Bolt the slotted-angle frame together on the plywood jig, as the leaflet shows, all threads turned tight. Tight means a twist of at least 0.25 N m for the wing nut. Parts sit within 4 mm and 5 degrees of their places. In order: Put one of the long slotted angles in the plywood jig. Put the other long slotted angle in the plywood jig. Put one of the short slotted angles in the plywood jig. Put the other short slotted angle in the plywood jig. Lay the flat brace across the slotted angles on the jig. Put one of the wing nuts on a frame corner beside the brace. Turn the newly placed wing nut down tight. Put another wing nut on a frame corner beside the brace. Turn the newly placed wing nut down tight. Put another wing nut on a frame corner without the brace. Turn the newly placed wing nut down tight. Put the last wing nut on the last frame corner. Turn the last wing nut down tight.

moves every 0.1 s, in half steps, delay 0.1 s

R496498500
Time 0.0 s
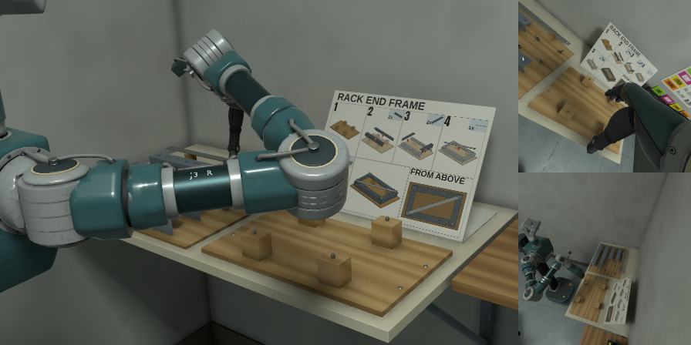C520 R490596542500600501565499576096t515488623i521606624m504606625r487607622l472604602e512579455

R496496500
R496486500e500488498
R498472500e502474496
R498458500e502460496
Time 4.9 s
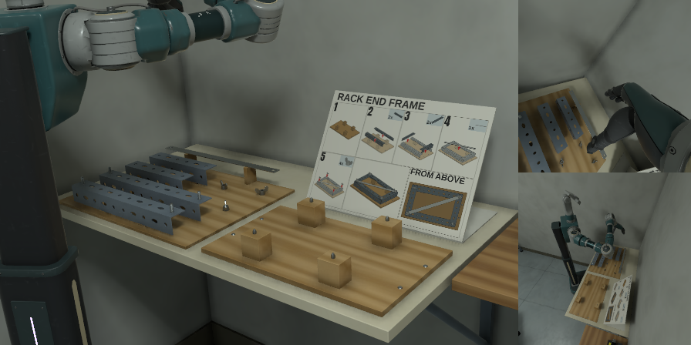C520 R434558673499600501516499599096t515488623i521606624m504606625r487607622l472604602e497542609

hold
R479524491498506500500t500501501i500499501m500498500r500498500l500499501
R461548478496510500500t500507501i500493501m500493500r500493500l500495503
R440572467494516500500t500511501i500488501m500488500r500488500l500492504
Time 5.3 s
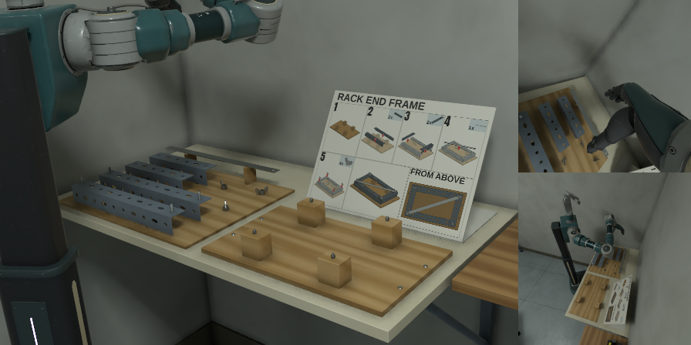C520 R432562672499600500518500598096t515489623i521604625m504605625r487605622l472604603e496543610

R430586462492520500500t500515501i500486501m500488500r500488500l501492504e470518538
R422598458492522502500t500513500i500488500m500488500r500488500l501492504e462506542
R421600456492522502500t500512500i500489500m500488500r500488500l500493503e455500547
R421602456492522502500t500506500i500491500m500489500r500489500l500491502e449498551
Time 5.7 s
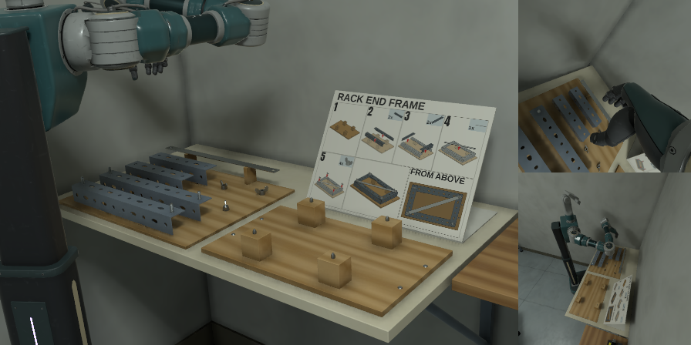C520 R417581664498600495532506594069t515505624i521588626m504590625r488590622l473594608e490546618

R421604454490522503500t500506500i500496500m500495500r500495500l500493501e437498556
R427602452490522505500m500500499r500497500l500494500e433498552
R437602443492524504500t500512499i500496499m500499499e440522543
R462600428492524504500t500501500i500499500m500499500e456530529
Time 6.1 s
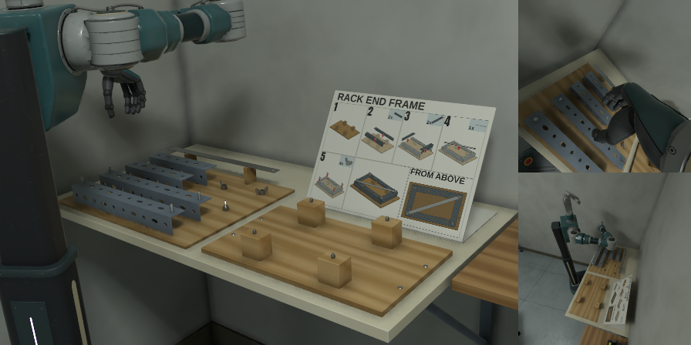C520 R402603654494599489547513587055t515512624i521582626m504583625r488582622l472584609e477546630

R489600412492522504500t500507500i500495500m500496501e479538511
R515594407494520504500t500495500i500501500m500499500
R527588410494516504500i500501500m500499500
R524586433496510502500
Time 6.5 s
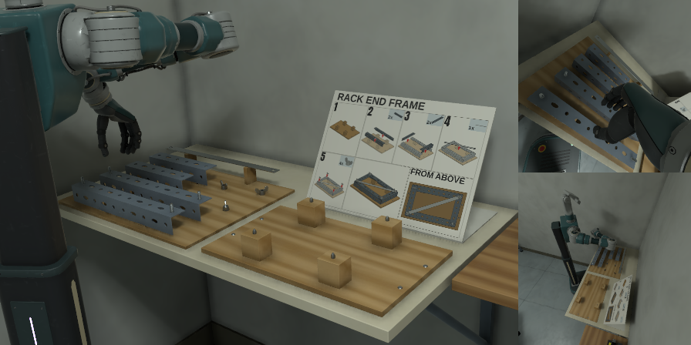C520 R401624636489598485559519578049t515516624i521579625m504581625r488581622l472584609e471554633

R514584459498506502500t500498500
R505568482
R500546494
R498522498
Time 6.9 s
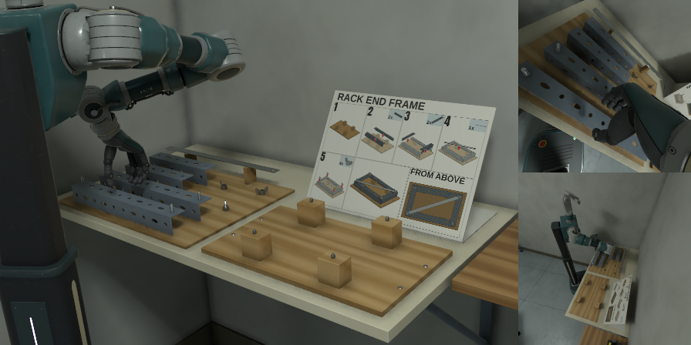C520 R404639629486598484562521576053t515513624i521581625m504581625r488581622l472584609e473566629

hold
hold
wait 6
R496498498
hold
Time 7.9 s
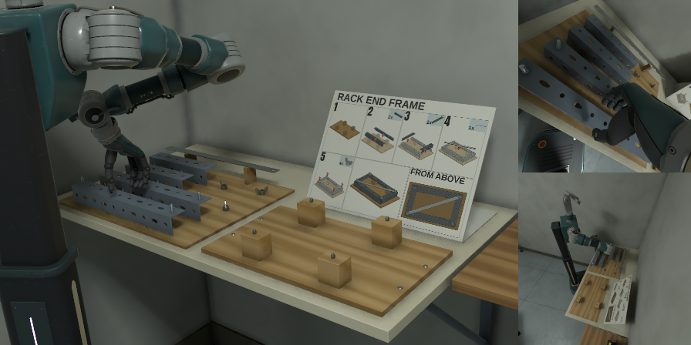C520 R404641629486598484562521576053t515513624i521581625m504581625r488581622l472584609e473567628

hold
hold
R498512496500502498500
R496524494
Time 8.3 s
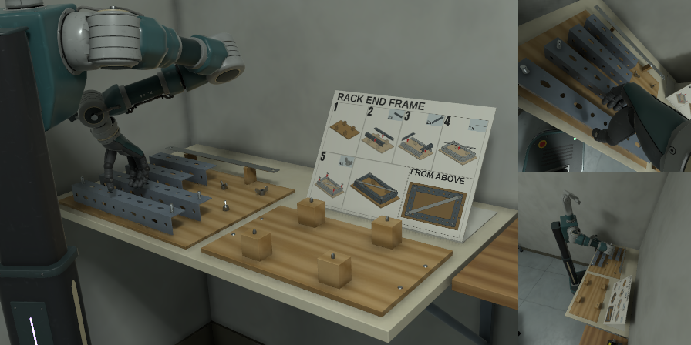C520 R404641629487598484562521576053t515513624i521581625m504581625r488581622l472584609e472567629

R494530492
R491532490
R491532488498500502500
R489528489494500506500
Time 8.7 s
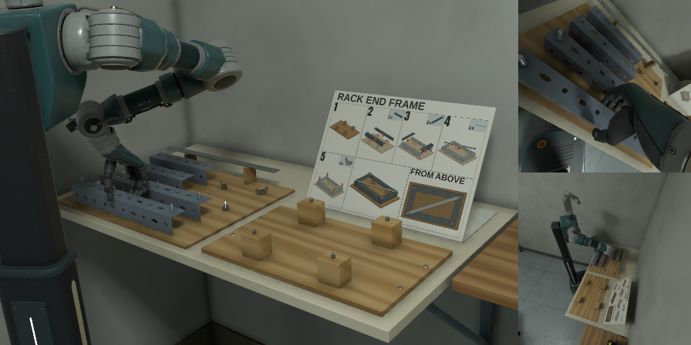C520 R403648627487598484563521575053t515513624i521581625m504581625r488581622l472584609e470571628

R489526489487500511500
R491522490481500515500t500503500i500497500m500498500r500497500l500497500
R494514494477500519500t500504500i500498500m500499500
R498508496475500521500t501512500i500494500m500497500r500494500l500494500
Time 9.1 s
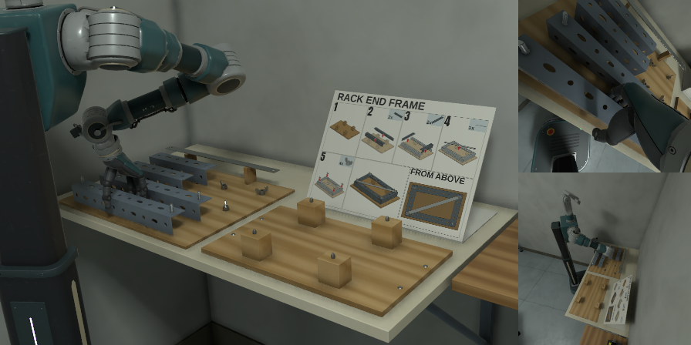C520 R401653625479594473560534572051t515514624i521579625m504580625r488580622l472582609e472574626

R498504498475500521500t500504500i500496500m500496500r500496500l500496500
R498502500475500521500t500505500i500496500m500498500r500495500l500495500
R496502498479500517500t501514497i500491498m500494499r500496500l500496500
R496502496485500513500t500503500i500495500m500496500r500495500l500495500
